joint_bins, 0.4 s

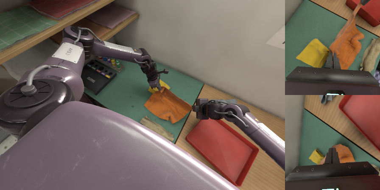R joints 55 35 -84 89 -41 -30 -4, 540 -56 145, 38 28 -88, -71 -52 -47, 1. L joints 74 48 -107 82 -38 7 -121, 543 194 146, 18 -40 -90, -91 -42 0, 2. Torso joints 912. Base. Head 35 59. Camera 112 39 807, 41 29 -86, 57 -82 0

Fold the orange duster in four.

133 128 124 129 127 130 132 0 129 128 128 129 127 128 128 7 128 128 128 128 128 128
